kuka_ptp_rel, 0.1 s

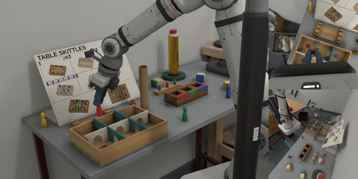R joints -40 11 113 0 33 0, 463 341 156, 30 25 -92, 65 -76 0, 14. Torso joints 381. Camera -613 614 641, 87 -33 -38, -37 -93 -5

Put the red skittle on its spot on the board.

PTP_REL {A1 -0.77, A2 0.82, A3 -0.27, A4 -0.31, A5 -0.75, A6 0.14}
GRIP(0.5)
